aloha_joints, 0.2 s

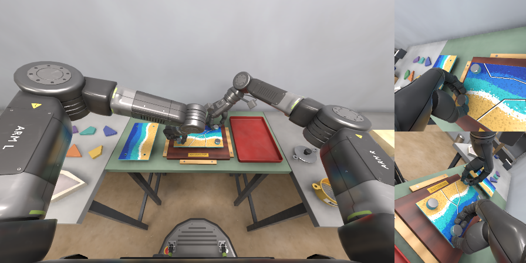R joints 84 26 -85 63 118 -77 -74, 533 -92 69, -1 -1 -100, -28 96 -1, 23, tips 14 27 124, 24 65 126, 6 65 125, -10 43 56, -22 42 51. L joints 103 15 -112 106 71 -97 140, 453 78 69, 0 0 -100, -66 -76 0, 23, tips 13 -27 125, 24 -63 126, 5 -65 126, -10 -43 56, -22 -42 50. Torso joints 297. Base. Head 0 46. Camera 93 -1 526, 66 0 -75, 0 -100 0
[1.803, 0.267, -1.954, 1.847, 1.238, -1.691, 2.438, 0.23, 0.013, -0.027, 0.125, 0.024, -0.063, 0.126, 0.005, -0.065, 0.126, -0.010, -0.043, 0.056, -0.022, -0.042, 0.050, 1.474, 0.457, -1.484, 1.100, 2.066, -1.344, -1.297, 0.24, 0.014, 0.027, 0.124, 0.024, 0.065, 0.126, 0.006, 0.065, 0.125, -0.010, 0.043, 0.056, -0.022, 0.042, 0.051, 0.297, 0.000, 0.000, 0.000, 0.000, 0.806]

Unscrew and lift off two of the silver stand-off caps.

[1.844, 0.397, -2.003, 2.013, 1.031, -1.463, 2.098, 0.35, 0.014, -0.022, 0.125, 0.024, -0.071, 0.125, 0.005, -0.070, 0.126, -0.010, -0.042, 0.060, -0.021, -0.040, 0.055, 1.502, 0.612, -1.561, 1.397, 1.907, -0.996, -0.736, 0.33, 0.015, 0.023, 0.124, 0.024, 0.070, 0.126, 0.006, 0.070, 0.125, -0.010, 0.040, 0.059, -0.021, 0.040, 0.056, 0.297, 0.000, 0.000, 0.000, 0.000, 0.806]
